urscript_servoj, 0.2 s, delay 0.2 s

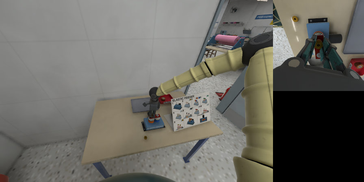R joints 126 30 34 116 108 47 -15, 651 -156 162, 0 0 -100, 98 -19 0, 22. Torso joints 741. Camera 137 -4 785, 81 -3 -59, -4 -100 0
servoj([2.1936, 0.5179, 0.5928, 2.0320, 1.8828, 0.8205, -0.2623])
rq_move(204)
set_torso([0.741])

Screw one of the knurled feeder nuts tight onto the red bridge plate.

servoj([2.2577, 0.4212, 0.4834, 2.0337, 1.9861, 0.7012, 0.5427])
rq_move(228)
